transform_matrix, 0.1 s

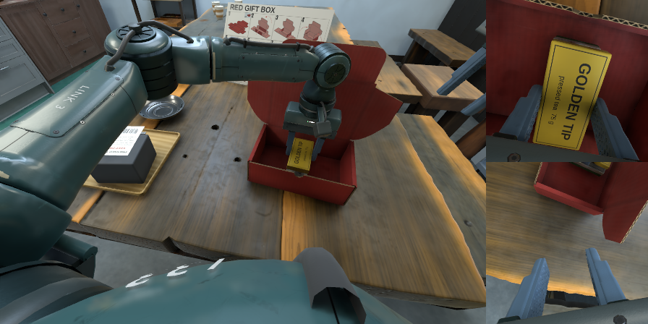R 501 -216 251, 1 27 -96, 83 54 16, 40. L 498 0 65, -2 0 -100, 2 100 0, 51. Base. Head 18 47. Camera 105 25 417, 65 21 -73, 31 -95 0
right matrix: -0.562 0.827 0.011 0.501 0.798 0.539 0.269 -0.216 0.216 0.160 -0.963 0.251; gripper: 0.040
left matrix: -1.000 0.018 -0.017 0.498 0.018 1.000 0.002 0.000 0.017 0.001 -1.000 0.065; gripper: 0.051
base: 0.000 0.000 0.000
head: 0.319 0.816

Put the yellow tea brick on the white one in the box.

right matrix: -0.562 0.827 0.009 0.501 0.798 0.539 0.268 -0.216 0.217 0.157 -0.963 0.250
left matrix: -1.000 0.018 -0.016 0.497 0.018 1.000 0.002 0.000 0.016 0.001 -1.000 0.045; gripper: 0.040
